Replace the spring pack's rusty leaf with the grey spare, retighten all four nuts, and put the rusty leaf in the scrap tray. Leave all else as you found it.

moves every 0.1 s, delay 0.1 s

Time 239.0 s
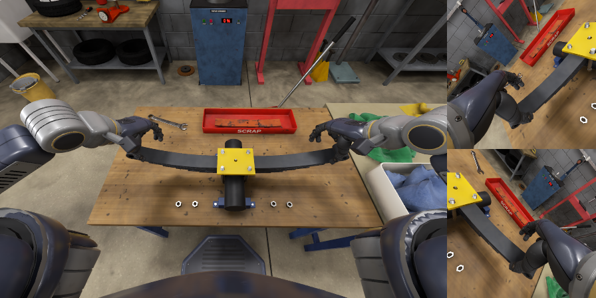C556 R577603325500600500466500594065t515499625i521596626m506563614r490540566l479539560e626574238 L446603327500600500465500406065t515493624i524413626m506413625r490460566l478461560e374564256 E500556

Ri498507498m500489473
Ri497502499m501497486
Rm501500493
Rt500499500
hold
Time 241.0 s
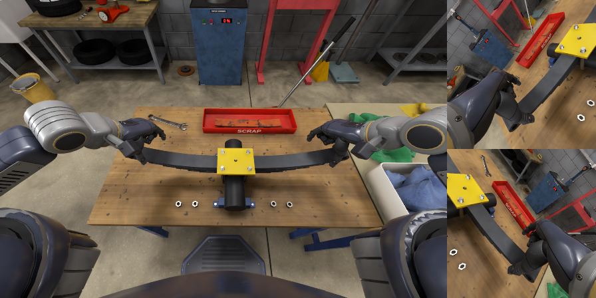C556 R573604324500600500453500589054t515499624i515592625m506544574r490540566l479539560e625576239 L450604325500600500452500412049t515496625i515407625m506457574r490460566l478461560e375566256 E500556

R486507494500483500500t500513500i500487500e500504505 L514507493500517500500t500487500i500512500
R486507493500482500500t500514500i500487500e499506506 L514507493500517499500t500485500i500512500
R485507492500482500500t500512500i500488500e499507507 L514507491500517499500t500487500i500513500
R485508490500483500500t500510500i500490500e499506506 L514508489500517500500t500491500i500512500
R486509488500483501500t500509500i500495500e498507504 L514509486500517500500t500497499i500505499r500500499
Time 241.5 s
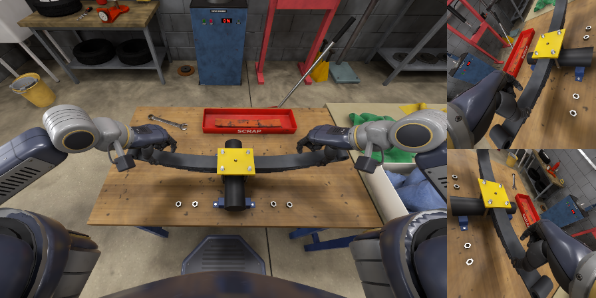C556 R565609321500600500427500568026t515518624i515573625m506544574r490540566l479539560e625579242 L458609321500600500426500432023t515479624i515426625m506457574r490460566l478461560e376570259 E500556

R486509486500483501500t500498500i500499500 L514510484500517500500t500503500i500501500r500500499
R485511484500483500500t500507499i501489498m500500499r500500499l500501499 L515512483500517500500t500499500i500503500e502507505
R485513483500483500500t500502500i500498500m500499500r500500501l500501500 L515514483500517500500t501486497i501515497m500500498r500500498l501499498e502507506
R485517482500482500500t501512498i501490498m500500499r500500499l500500499 L515517482500517500500t500497500i499503500m500499500r500500501l501500500e503510506
R485520481500482500500t500499500i499504501m500500501r500500501l500500501 L514521481500517499500t501490498i501509498m500500499r500500499l500500499e504511504
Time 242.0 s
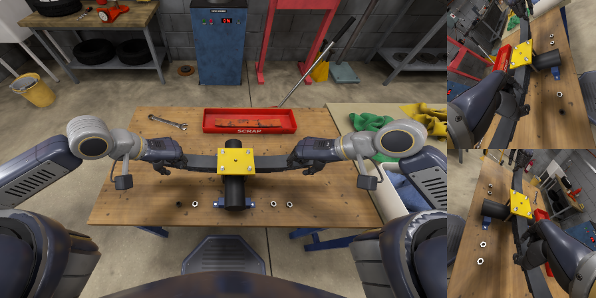C556 R557616312500600500408500540015t515525624i516566625m506543574r490540566l479539559e623584243 L466616312499600500408499460009t516471623i516437624m506457573r490460565l479461559e377574262 E500556

R485526480500483500500t499499501 L514526481500517499500t499506502i499494502m500500501r500500501l500500501
R485533480500484500500t499496501 L514532481500517500500m500500501
R486539481500485500500e493514495 L514538481500516500500r500500501
R488542482500486500500e493512495 L512542482500514500500
R491541485500490500500 L509541486500511500500
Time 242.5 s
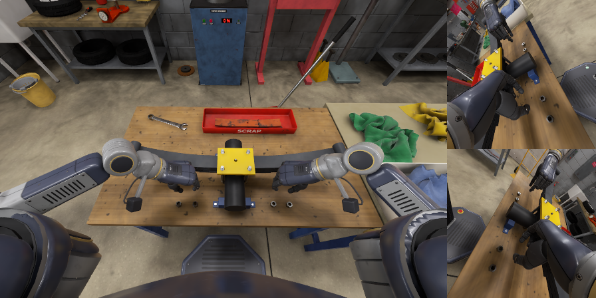C556 R549635302500600500401500510018t515524624i515569625m506544575r490540566l479539560e620591240 L473636302500600500400500490017t515476625i515431626m506456574r490460566l479461559e380583264 E500556

R495537490500494500500 L506537490500507500500
R497524494500497500500 L503524494500503500500
R499509497 L501509497
hold
R500500499
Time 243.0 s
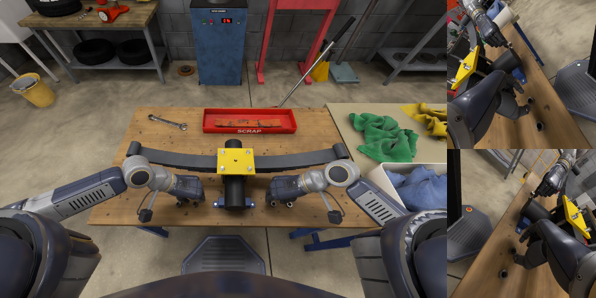C556 R548647299500600500400500505018t515524624i515569625m506544575r490540566l479539560e617595239 L475647300500600500400500497018t515476625i515431626m506456574r490460566l479461560e382588264 E500556

hold
L499500500
hold
L500500499
R500506500 L500507499501502500500
R501515500500501500500 L500515498501504500500
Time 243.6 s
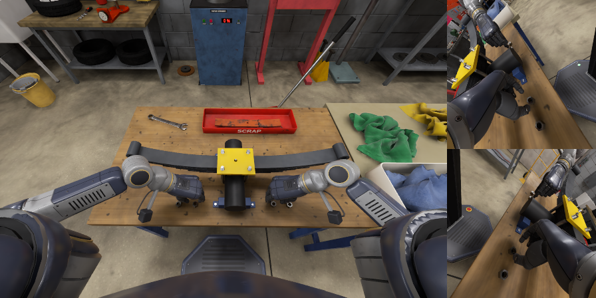C556 R548648299500600500400500505018t515524624i515569625m506544575r490540566l479539560e617595239 L475648300500600500400500498018t515476625i515431626m506456574r490460566l479461560e383588264 E500556

R501516499 L500516498500503500500
R501513499 L500512499
R500510500 L500509499
R500508499 L499508499
R500504499 L499505499
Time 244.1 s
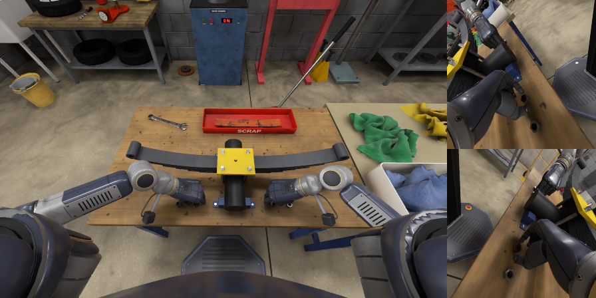C556 R548655299500600499400500506018t515524624i515569625m506544575r490540566l479539560e615597237 L475655300500600500400500501018t515476625i515431626m506456574r490460566l479461560e384591264 E500556

R500501499
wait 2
Rt500503500i500498500 Lt501495500i500504500
Rt500505500i500495500 Lt500493500i500506500
Rt500505500 L500500499t500493500i500506500
Rt500504500i500495500 Lt500494500i500506500
